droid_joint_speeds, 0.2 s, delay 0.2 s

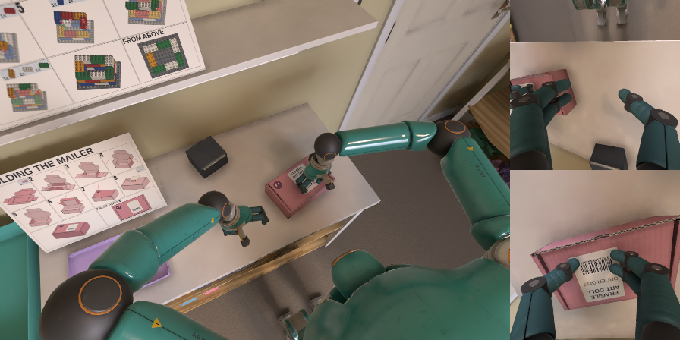R joints 85 46 -76 99 84 -83 -21, 458 -100 79, 0 0 -100, -3 100 0, 44, tips 0 -32 146, 12 30 146, -12 29 146. L joints 127 67 -133 118 -53 34 130, 396 164 132, -2 -33 -94, 4 94 -33, 69, tips 0 44 145, 12 -43 146, -12 -43 146. Torso joints 474. Base. Camera 169 238 891, 45 -19 -87, -41 -91 -1

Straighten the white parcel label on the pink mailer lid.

[0.00, -0.01, 0.00, -0.03, 0.01, 0.00, -0.02, 0.65, 0.000, 0.000, 0.000, 0.000, 0.000, 0.000, 0.000, 0.000, 0.000, -0.03, -0.01, 0.01, -0.03, 0.02, 0.01, -0.02, 0.45, 0.000, 0.000, 0.000, 0.000, 0.000, 0.000, 0.000, 0.000, 0.000, 0.001, 0.000, 0.000, 0.00]
